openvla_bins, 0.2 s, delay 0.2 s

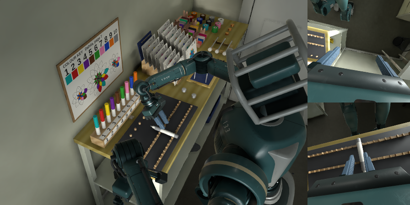R 47 98 1277, 48 78 40, -47 61 -64, 28. L -61 270 813, 0 71 70, -47 62 -63, 110. Base. Camera 1022, 0 -71 -70

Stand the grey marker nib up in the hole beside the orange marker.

128 128 128 128 128 128 65 128 128 128 128 128 128 255 128 128 128
